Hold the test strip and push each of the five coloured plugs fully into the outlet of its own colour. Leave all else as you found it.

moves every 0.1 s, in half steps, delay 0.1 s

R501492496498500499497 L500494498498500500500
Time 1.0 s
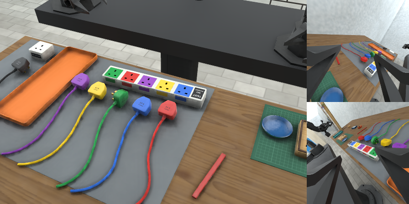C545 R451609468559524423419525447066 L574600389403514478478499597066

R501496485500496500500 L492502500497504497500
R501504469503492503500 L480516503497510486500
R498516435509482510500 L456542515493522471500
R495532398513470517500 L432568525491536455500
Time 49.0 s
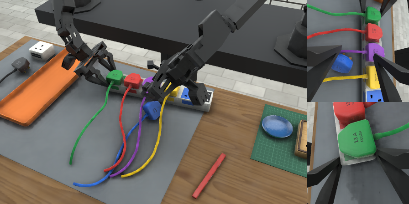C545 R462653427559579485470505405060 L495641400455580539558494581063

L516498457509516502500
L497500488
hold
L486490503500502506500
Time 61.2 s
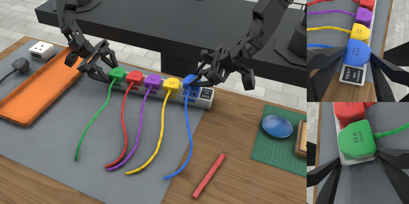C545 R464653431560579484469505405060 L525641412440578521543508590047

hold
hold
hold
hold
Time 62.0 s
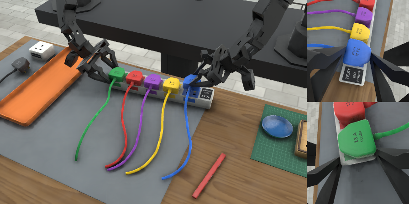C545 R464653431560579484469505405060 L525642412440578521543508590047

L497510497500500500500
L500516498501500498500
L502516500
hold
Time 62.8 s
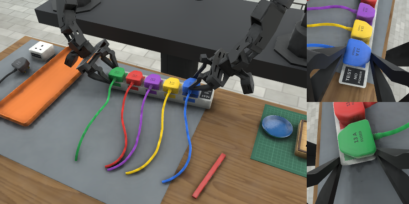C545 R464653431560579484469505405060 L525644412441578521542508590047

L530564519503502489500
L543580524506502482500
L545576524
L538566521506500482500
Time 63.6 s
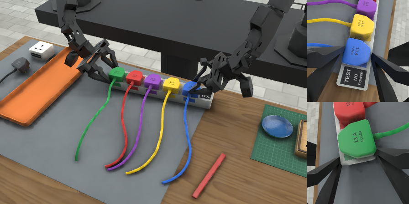C545 R464653431560579485469505405060 L525648413440577522543509590056

L492486492
hold
L492486492499498504490
L492486492499498504504
hold
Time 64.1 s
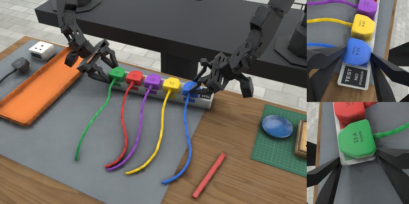C545 R464653431560579485469505405060 L525648412440577521543509590048

hold
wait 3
R504476491494500500510 L496474493497498505500
R504472491493500498500 L501458487
R502470491 L516428482497496505500
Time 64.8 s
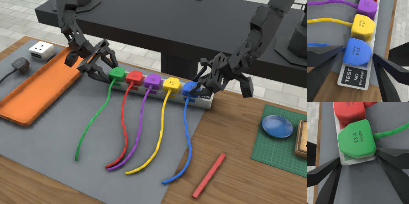C545 R464653431560579485469505405065 L525648412440577521542508590060

R498466492496500499500 L532398478
R492456494 L550374475495498503500
R484438496 L560366475
R473408498 L556382478492500502500
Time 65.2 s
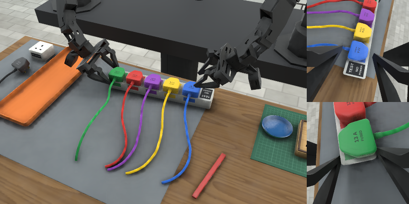C545 R464653431560579485469506405066 L529637410439577520540508591060

R462382503 L545408483
R454364507 L528440489
R451360510 L513464495496502501500
R457378511
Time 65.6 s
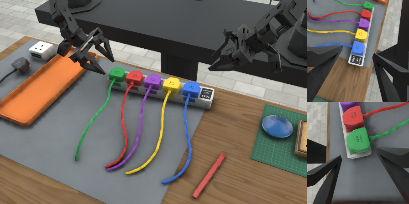C545 R459641432560579485468506405066 L537623407439577518539509591060

R465402509
R479434505
hold
hold
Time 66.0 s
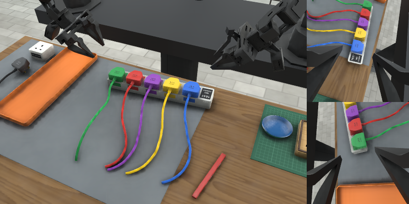C545 R453627434560579485468506405066 L538622407441578519540509591060

hold
R500472498
hold
hold
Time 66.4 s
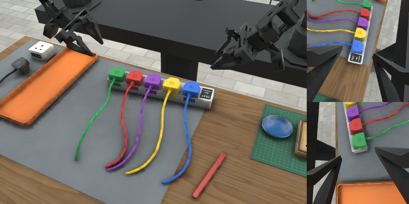C545 R452627434560579485469506405066 L538622407441578519540509591060

hold
hold
hold
hold
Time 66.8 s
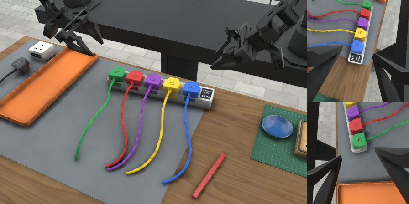C545 R452627434560579485469506405066 L538622407441578519540509591060

done
